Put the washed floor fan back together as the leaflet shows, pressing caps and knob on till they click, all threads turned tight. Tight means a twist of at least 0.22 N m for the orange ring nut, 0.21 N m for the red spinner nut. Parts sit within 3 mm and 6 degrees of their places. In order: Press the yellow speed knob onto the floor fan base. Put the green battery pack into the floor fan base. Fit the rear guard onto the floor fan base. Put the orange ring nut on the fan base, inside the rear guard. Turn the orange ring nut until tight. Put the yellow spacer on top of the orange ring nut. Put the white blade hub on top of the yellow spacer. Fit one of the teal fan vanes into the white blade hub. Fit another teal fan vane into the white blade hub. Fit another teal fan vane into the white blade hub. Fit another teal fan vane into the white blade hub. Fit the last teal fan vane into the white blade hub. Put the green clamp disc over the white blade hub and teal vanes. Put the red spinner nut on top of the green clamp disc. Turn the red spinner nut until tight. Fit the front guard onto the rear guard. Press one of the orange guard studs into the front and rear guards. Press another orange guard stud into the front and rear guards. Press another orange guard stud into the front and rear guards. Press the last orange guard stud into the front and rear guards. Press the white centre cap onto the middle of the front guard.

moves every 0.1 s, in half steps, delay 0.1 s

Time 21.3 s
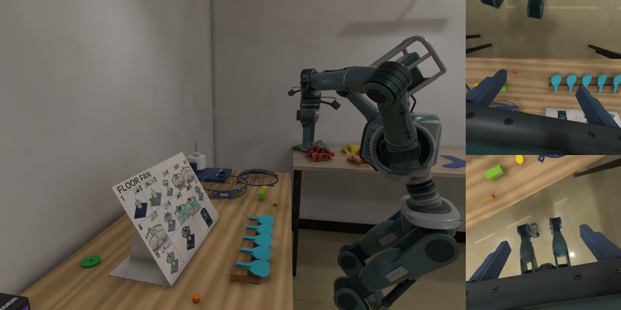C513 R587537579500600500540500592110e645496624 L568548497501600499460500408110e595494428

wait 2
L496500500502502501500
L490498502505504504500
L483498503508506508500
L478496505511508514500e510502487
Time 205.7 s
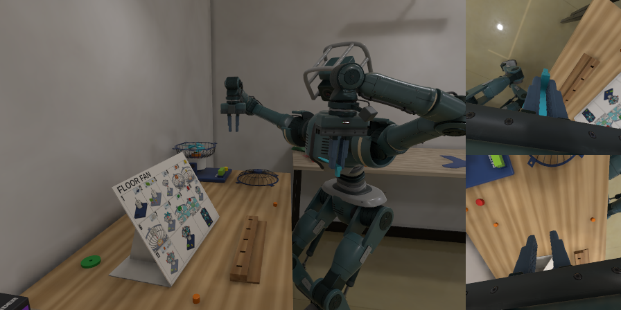C513 R501546577500600500598500481022e523521642 L564546418498600500400498495011e637514422

B500498487
B500496479
B501495472
B501493465
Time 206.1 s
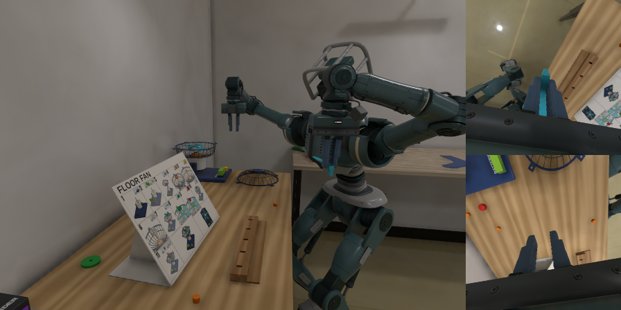C513 R502546583500600501597500476022e527521649 L557546422498600501400498499011e628514422

B500492459
B500491453
B500490447
B500489441
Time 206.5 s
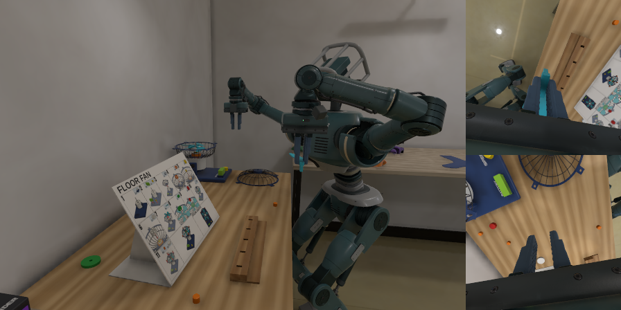C513 R504546598500600500594500466022e536521659 L542546432498600501401498510011e615514424

B500488436
B500488432
B500487428
B500486424
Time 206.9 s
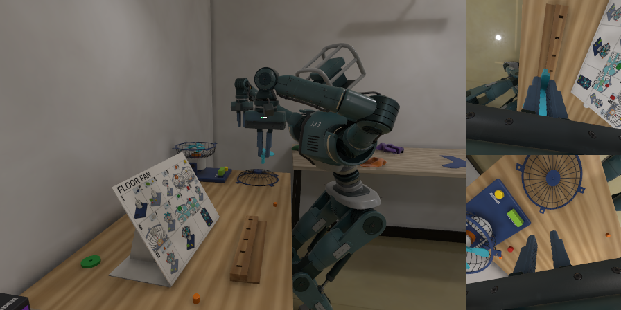C513 R513546623501600500586500449022e556521677 L519546452499600501404498529011e589514431

B500485422
B500485420
B500485418
L500500500502498501500 B499485415
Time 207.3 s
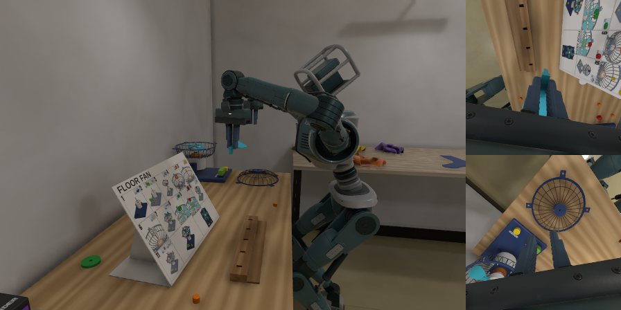C513 R531546651501600500571500430022e585521693 L496546484499600501414498550011e560514447

L500500500 B499484415
B500484416
B500484416
B500485418
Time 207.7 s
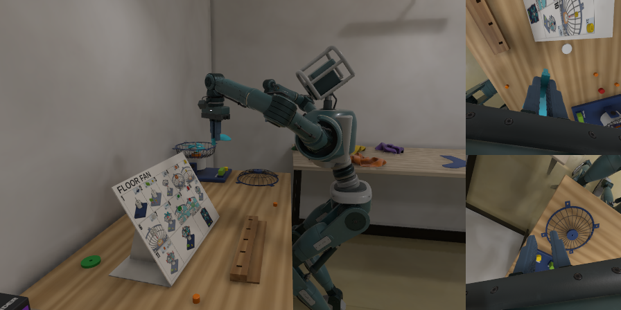C513 R561546678500600500549500413022e629521704 L480546528499600502431498572011e527514478

B500485419
B500486422
B500486425
B500487428
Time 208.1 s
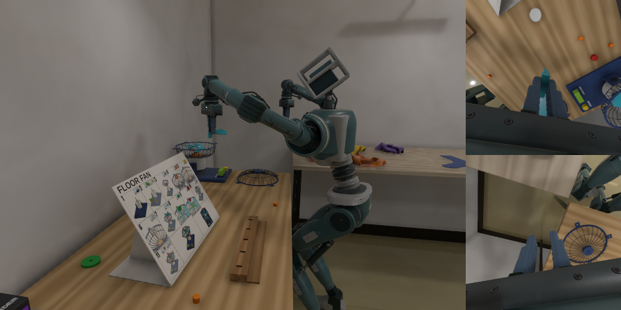C513 R587546693500600500529500404022e655521703 L476546562500600502448498585011e514514500

B500487432
B500488436
B500489442
B500491448
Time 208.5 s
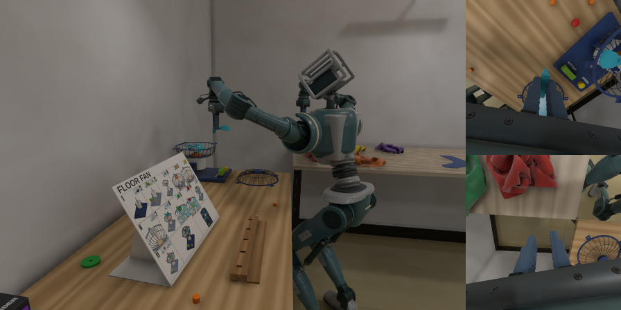C513 R615546701500600500508500400022e684521697 L479546597500600502467498594011e503514527

B500492454
B500493460
B500494466
B500495473
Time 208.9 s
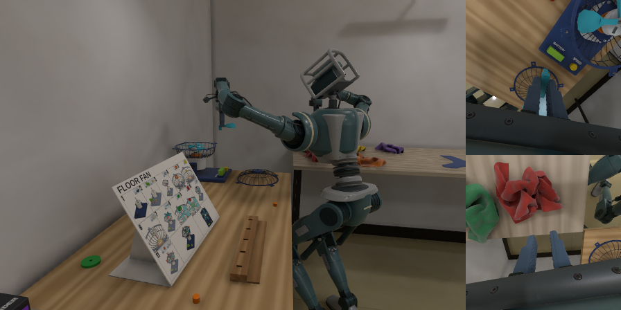C513 R635546703500600500494500400022e702521689 L486546619501600502481498598011e500514547

B500496480
B501497487
hold
hold
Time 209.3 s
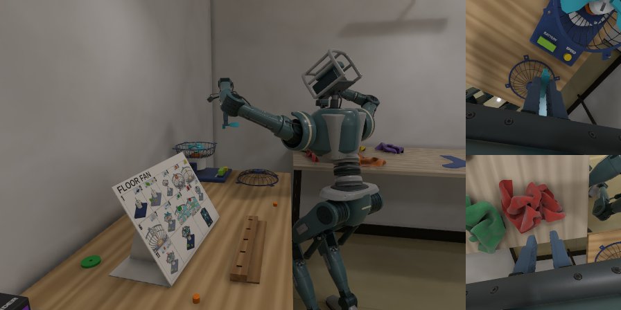C513 R644546703500600500488500401022e710521685 L490546629501600502487498599011e499514556

hold
hold
hold
L476510514
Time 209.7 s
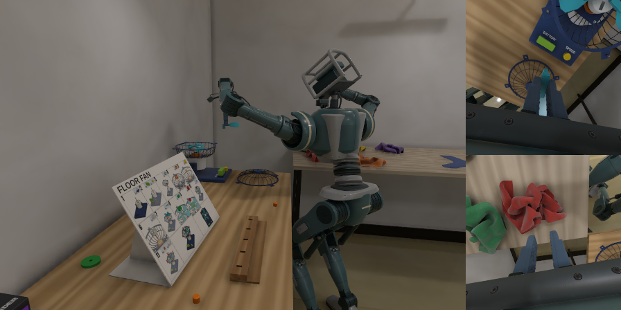C513 R644546703500600500488500401022e710521685 L490546629501600502487498599011e499514556

L448522527
L422534542
L407540551
L401544555
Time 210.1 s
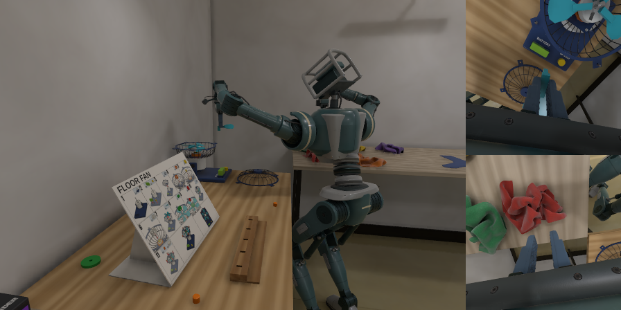C513 R644546703500600500488500401022e710521685 L480550634501600502487498599011e498514562

L399546556501502503500
L404554554
L416562546
L445568530
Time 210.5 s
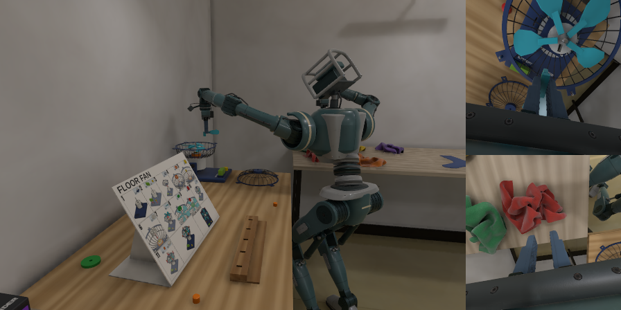C513 R644546703500600500488500401022e710521685 L459561646501600502488498599011e498517581

L476562515
L491536505
hold
L500500500
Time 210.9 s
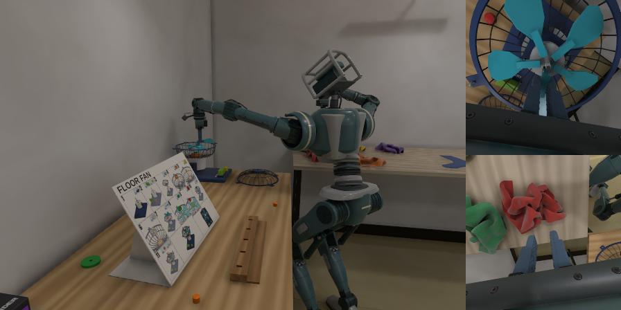C513 R644546703500600500488500401022e710521685 L452573650501600502488498599011e498523590

hold
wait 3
L502502501499500502500
L504506502
L504508502497500501500
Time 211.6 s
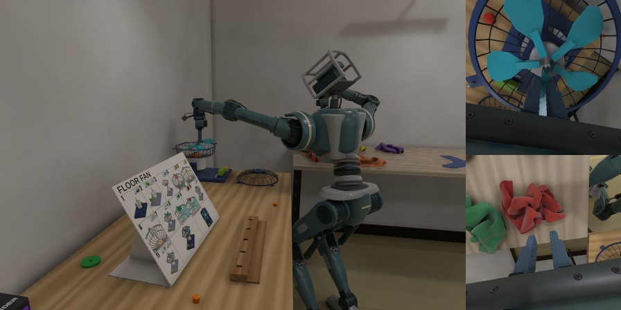C513 R644546703500600500487500401022e710521685 L452573650500600502488498599011e498523589

L502510501497500501500
L502510501
L501512498
L500512500
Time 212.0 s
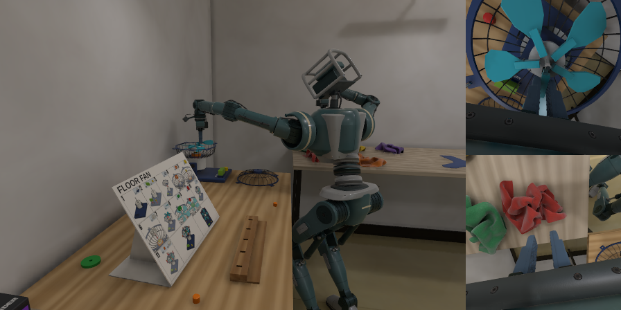C513 R644546703500600500487500401022e710521685 L452575650499600501488499599011e498524589

L500510500
L500510500
L500510500
L500510500
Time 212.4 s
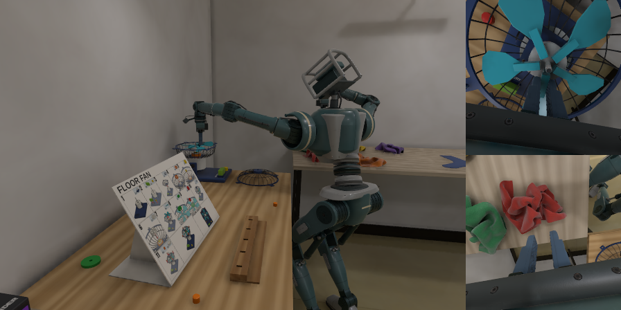C513 R644546703500600500488500401022e710521685 L452577650499600501488499599011e497525589

L500510500
L500508500
hold
hold
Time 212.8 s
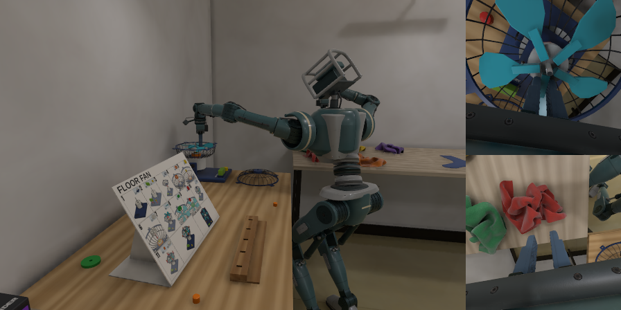C513 R644546703500600500488500401022e710521685 L452580650499600501488499599011e497525588

hold
L500500500500500500511
hold
hold
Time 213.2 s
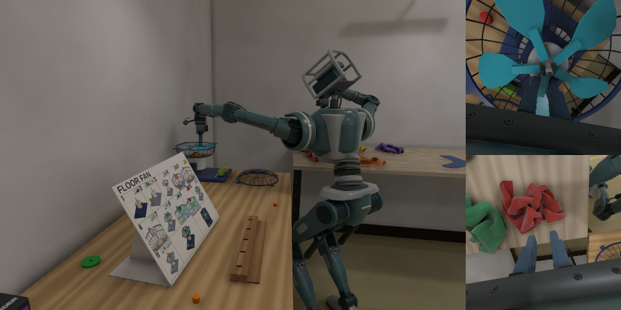C513 R644546703500600500487500401022e710521685 L452580650499600501488499599021e497525588

hold
L504484502500506500500
L510456502501516498500e507478505
L524440504500538496540e511470505
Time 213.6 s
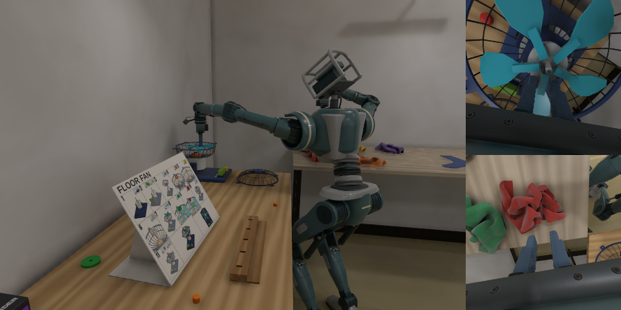C513 R644546703501600500487500401022e710521685 L453577650500600501492499600022e497525588

L543448506499566493540
L555466509498586490540
L558476508496594489540
L558482508493596490500
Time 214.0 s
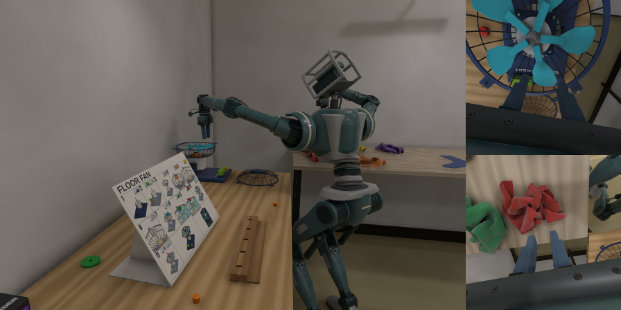C513 R644546703501600500487500401022e710521685 L462567652505600498542499591049e499520589

L556484507491594491500
L556484507490594493500
L554484506490594493500
L552482506489594495500e511482514
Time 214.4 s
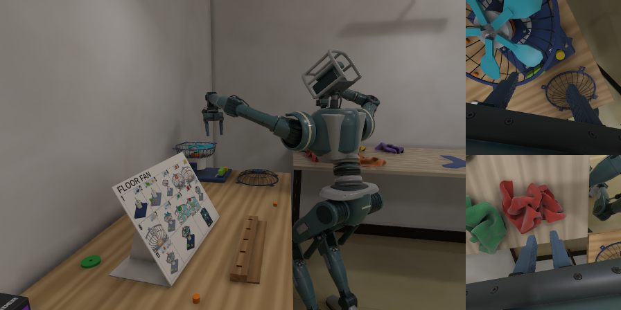C513 R644546703501600500487500401022e710521685 L475564653506599487591500542076e500518591

L551482507487594499500e514478513
L551482507487594501500e511482509
L549484508488592503500e509482504
L548484510489592504500e509480500
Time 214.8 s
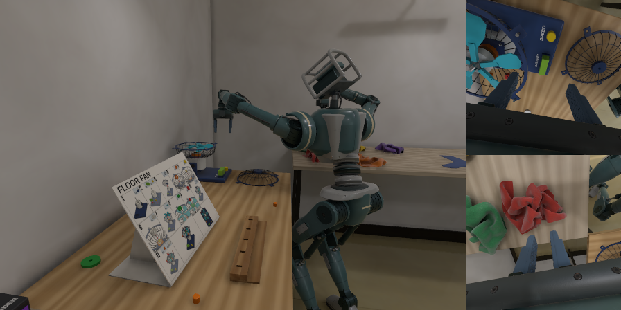C513 R644546703500600500488500401022e710521685 L486560655493597476596500472076e503515594

L549484513490592507500e508482497
L550482516492594508500e508482492
L548482515491594509500e505482489
L547482517493592510500e503484484
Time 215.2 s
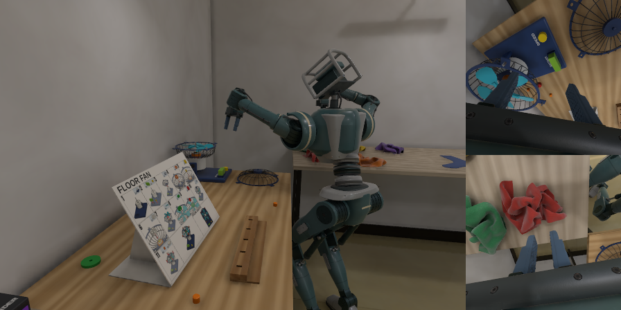C513 R644546703501600499487500401022e710521685 L496556658472594482555500417076e504510593

L549482517497594512500
L553482519499594513500
L554482522501592512500
L554482522502592510500
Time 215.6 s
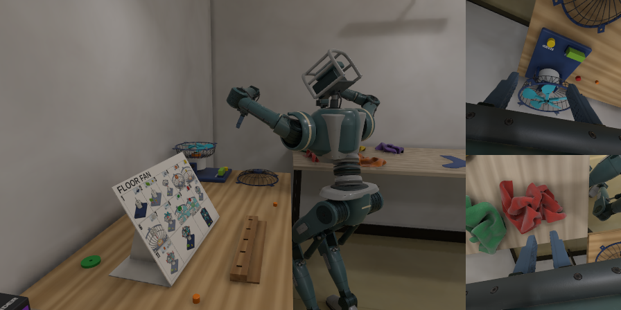C513 R644546703500600500487500401022e710521685 L508552662458591505488500401076e504508589

L556482523504594511500e489502467
L558482521507594510500e488506464
L561482520509594509500e485516465
L563484521510592507500
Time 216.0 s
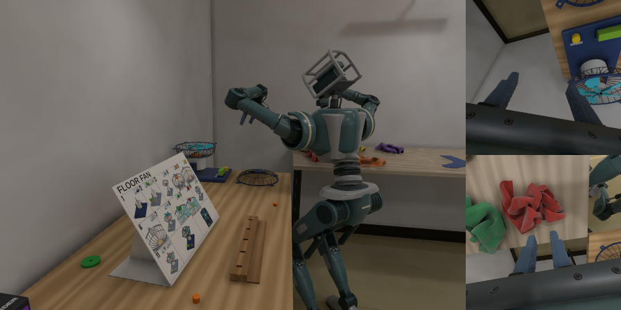C513 R644546703500600500488500401022e710521685 L520548666467587536426500432076e502508582

L564484519511590505500
L557486514509578504500
L542488510507560503500
L525492507504538500500
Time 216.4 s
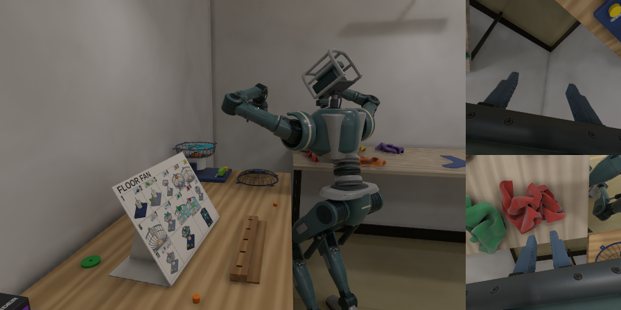C513 R644546703500600500487500401022e710521685 L533545670493583556401500487076e498514577

hold
L502500501500504500500
hold
hold
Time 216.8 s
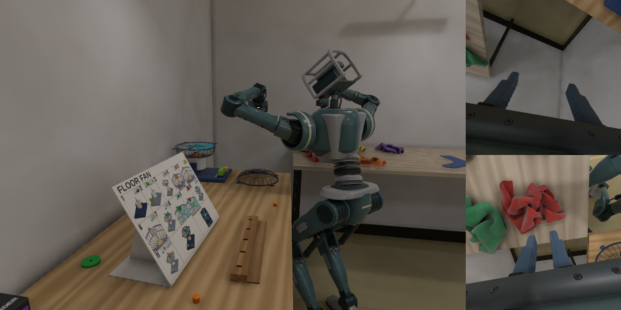C513 R644546703500600500487500401022e710521685 L535544671500582557400500499076e497516576

B499501501
B496505503
B491510505
L499500497 B485516508
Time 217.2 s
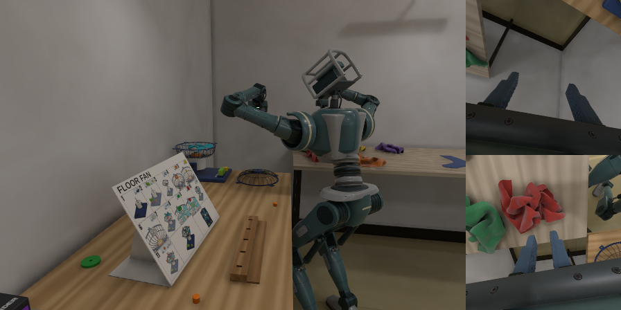C513 R643546702500600499488499401022e710521685 L534544669499582557400500499076e497516575

B480520511
B477524514
B474528516
B470531517
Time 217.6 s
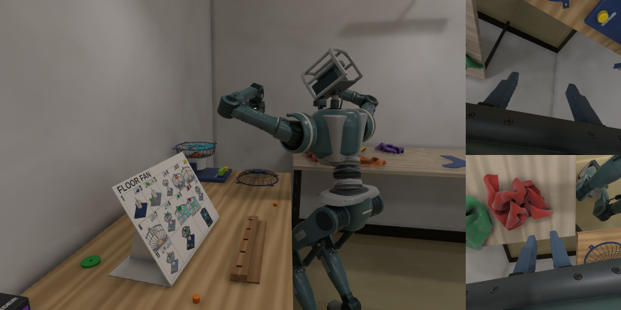C513 R635546690500600499492500400022e703521676 L528544653497582557400500495076e494516560

B468533519
B466535520
B466536520
B465536520
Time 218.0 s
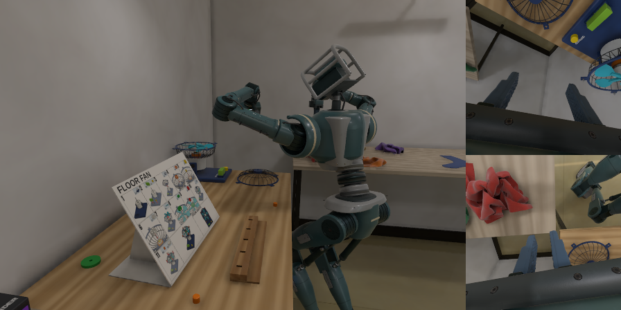C513 R624546671501600500497500400022e693521662 L519544628494582557401500489076e491516533

B466535520
B467534519
B470532518
B472529516
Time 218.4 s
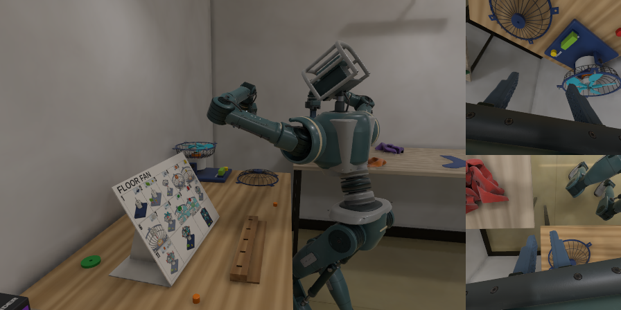C513 R613546650501600500503500400022e682521645 L511544601490582557401500483076e488516505

B476525514
B480521512
B485516510
B489512507
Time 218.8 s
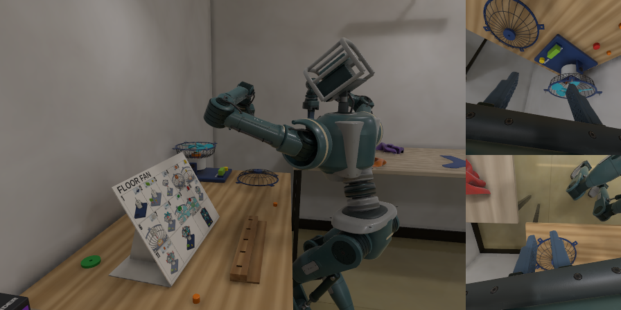C513 R606546635501600500507500400022e675521633 L506544582488582556402500479076e488516484

B494507504
B498503501
B498503501
B496507503
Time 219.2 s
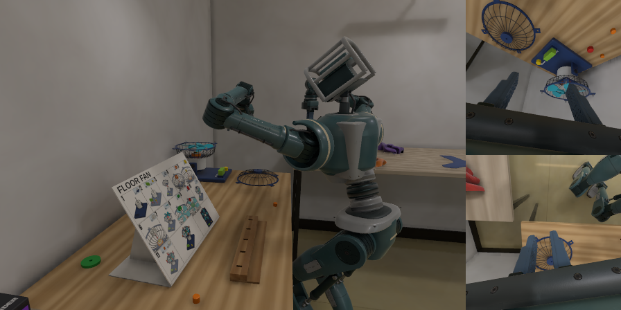C513 R605546632501600500508500400022e673521629 L505544578488582556402500478076e488516478

B493513506
B491518509
B489522511
B487525512
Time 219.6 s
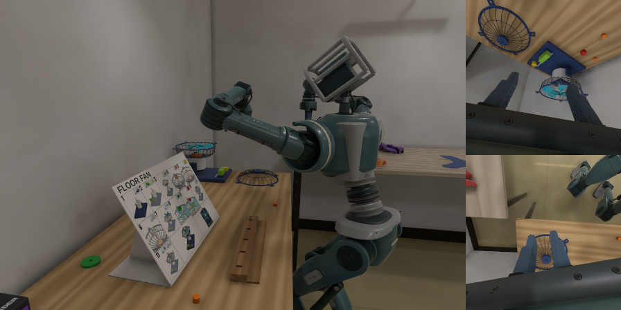C513 R600546626501600500510500401022e669521625 L501544570486582556403500476076e486516471

B485528513
B484531514
B483534516
B482536517
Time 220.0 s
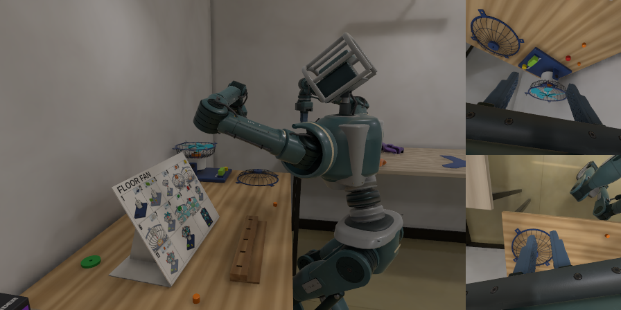C513 R589546610501600500515500401022e657521611 L493544549484582555404500472076e482516448

B481537518
B480537518
B480537518
B481537517
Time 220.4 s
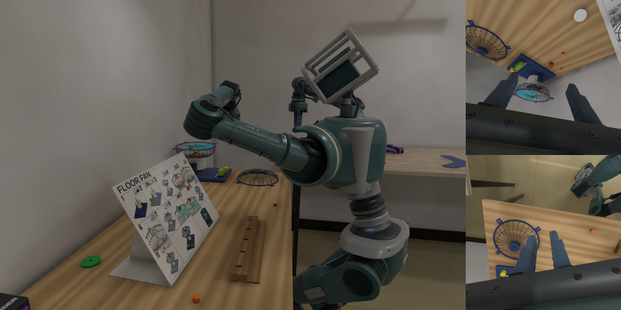C513 R579546594501600500520500402022e649521600 L486544528481582554406500467076e480516430

B482536517
B482534516
B483532516
B485530514
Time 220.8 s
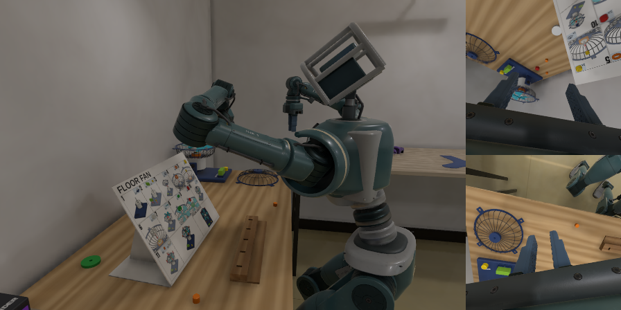C513 R569546576501600500525500403022e638521585 L479544506479582553407500463076e479516407

B487527513
B488523511
B490519509
B492515507
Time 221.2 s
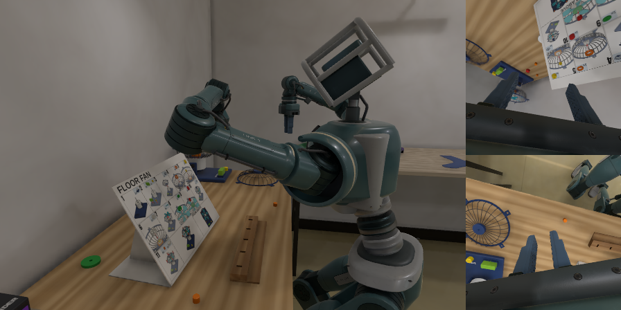C513 R562546562501600500528500404022e630521574 L475544489477582552409500459076e478516389

B495511505
B497506503
hold
hold
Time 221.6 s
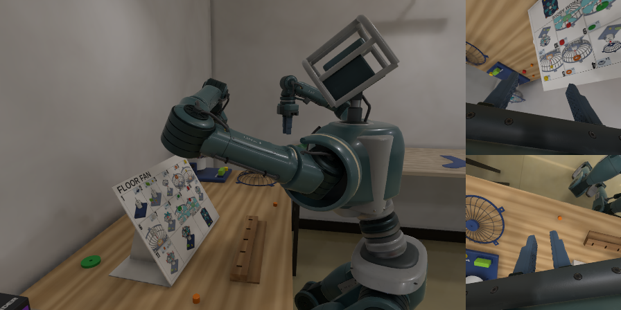C513 R560546557501600500530500404022e627521569 L474544483476582552409500458076e478516382

hold
hold
hold
L493500497496476498500
L484502493492448494500
